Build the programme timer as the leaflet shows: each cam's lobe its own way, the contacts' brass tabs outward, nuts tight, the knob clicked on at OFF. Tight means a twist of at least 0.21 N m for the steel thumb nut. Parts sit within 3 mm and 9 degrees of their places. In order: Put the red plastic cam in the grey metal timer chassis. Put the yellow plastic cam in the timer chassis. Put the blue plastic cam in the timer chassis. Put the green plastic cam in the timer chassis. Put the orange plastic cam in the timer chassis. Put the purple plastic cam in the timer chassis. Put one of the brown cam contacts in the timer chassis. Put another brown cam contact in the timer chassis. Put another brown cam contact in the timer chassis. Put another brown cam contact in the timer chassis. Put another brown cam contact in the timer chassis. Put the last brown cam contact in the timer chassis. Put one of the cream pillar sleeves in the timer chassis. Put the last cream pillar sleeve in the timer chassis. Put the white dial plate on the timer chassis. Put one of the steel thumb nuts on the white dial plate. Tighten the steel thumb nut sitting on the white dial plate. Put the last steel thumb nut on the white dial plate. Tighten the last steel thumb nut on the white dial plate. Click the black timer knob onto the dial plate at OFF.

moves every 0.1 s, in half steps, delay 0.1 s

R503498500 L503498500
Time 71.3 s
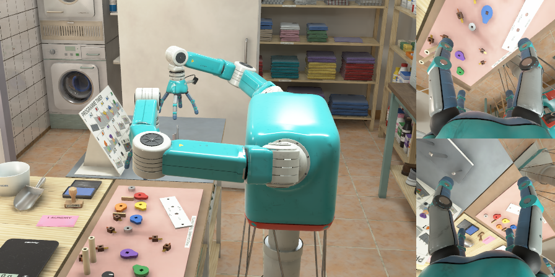C521 R468653733500600499490499400126t500427623i572500623m500572623r428500623e531625759 L452661617500600500509500600126t500573623i573500623m500427623r427500623e463622548

R503492500 L503492500
R503478500e503478500 L503478500e501474498
R501460498e501460498 L501460498e501454498
R503448500e500452500 L501446498e503444500
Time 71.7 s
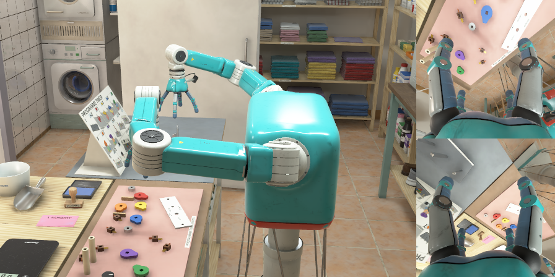C521 R468650733500600499490499400126t500427623i572500623m500572623r428500623e531623759 L452658617500600500509500600126t500573623i573500623m500427623r427500623e463620548

R503448500e500452500 L501448498e503446500
R500454500e501454498 L502456501e501452498
R500462500e500460500 L502462501e501458498
R503458500e502460501 L501458498e501456498
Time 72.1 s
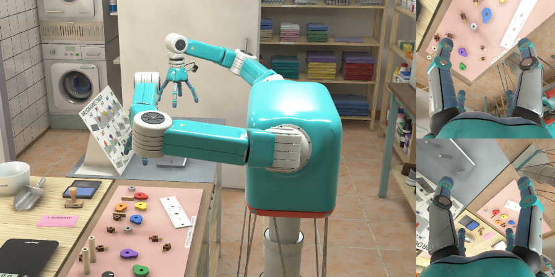C521 R468640733500600499490499400126t500427623i572500623m500572623r428500623e531612758 L453648618500600500509500600126t500573623i573500623m500427623r427500623e463609548

R503456500e503456500 L501456498e501452498
R503464500e503460500 L503464500e501460498
Re504474501 Le500474500
hold
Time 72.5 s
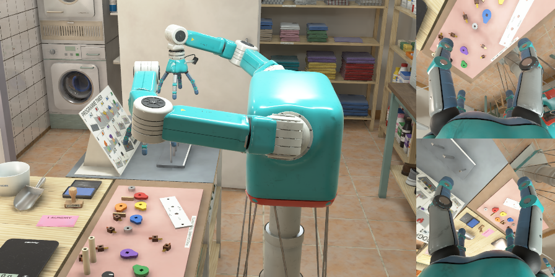C521 R468633733500600499490499400126t500427623i572500623m500572623r428500623e532604758 L453641617500600500509500600126t500573623i573500623m500427623r427500623e464599547

hold
hold
hold
hold
B498500505
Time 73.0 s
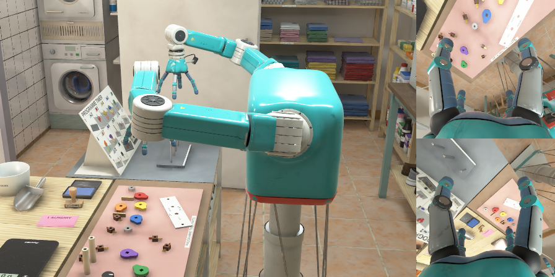C521 R468633733500600499490499400126t500427623i572500623m500572623r428500623e532602759 L452641617500600500509500600126t500573623i573500623m500427623r427500623e464598547

B494500516
R504494498 L504494498 B489500532
R505494497 B484500545
R503496497 L505496497 B479501556
